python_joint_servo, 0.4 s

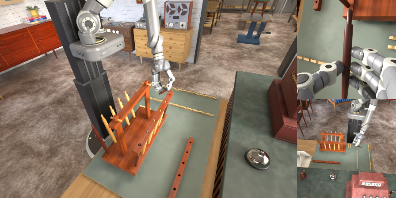R joints -50 42 -24 134 71 -16 140, 502 83 958, 42 -29 -86, -90 -24 -36, 9, tips 0 -17 175, 30 15 178, 0 15 178, -30 15 178. Torso joints 920. Base. Camera 856 -586 1500, -45 63 -64, 83 55 -5
arm.servo_j([-0.865, 0.740, -0.412, 2.330, 1.236, -0.281, 2.436])
arm.gripper.move(0.009)
arm.move_thumb(0.000, -0.017, 0.175)
arm.move_index(0.030, 0.015, 0.178)
arm.move_middle(0.000, 0.015, 0.178)
arm.move_ring(-0.030, 0.015, 0.178)
torso.move(0.920)
base.move(0.000, 0.000, 0.000)

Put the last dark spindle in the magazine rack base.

arm.servo_j([-1.144, 0.825, -0.512, 2.416, 1.687, -0.506, 2.262])
arm.gripper.move(0.000)
arm.move_thumb(0.000, 0.011, 0.161)
arm.move_index(0.030, -0.001, 0.171)
arm.move_middle(0.000, 0.000, 0.171)
arm.move_ring(-0.030, -0.001, 0.171)
